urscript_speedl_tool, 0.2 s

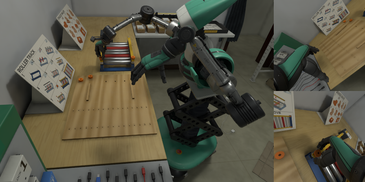R -218 598 1122, 0 100 -1, -61 1 79, 38, tips 15 20 124, 23 73 125, 6 74 125, -10 40 66, -21 39 59. L 65 408 591, 0 100 0, 100 0 -5, 96, tips 15 12 123, 21 -106 124, 4 -106 125, -13 -107 122, -28 -104 102. Base. Camera 710, 3 62 78, 100 -4 0

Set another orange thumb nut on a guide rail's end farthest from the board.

speedl(in_tool([0.002, 0.000, -0.102, 0.00, 0.00, 0.00]), a=5) # right
rq_move(153) # right
set_thumb([0.000, 0.000, 0.000]) # right
set_index([0.000, 0.000, 0.000]) # right
set_middle([0.000, 0.000, 0.000]) # right
set_ring([0.000, 0.000, 0.000]) # right
set_little([0.000, 0.000, 0.000]) # right
speedl(in_tool([0.000, 0.000, 0.000, 0.00, 0.00, 0.00]), a=5) # left
rq_move(0) # left
set_thumb([0.000, 0.000, 0.000]) # left
set_index([0.000, 0.000, 0.000]) # left
set_middle([0.000, 0.000, 0.000]) # left
set_ring([0.000, 0.000, 0.000]) # left
set_little([0.000, 0.000, 0.000]) # left
set_base([0.000, 0.000, 0.00])
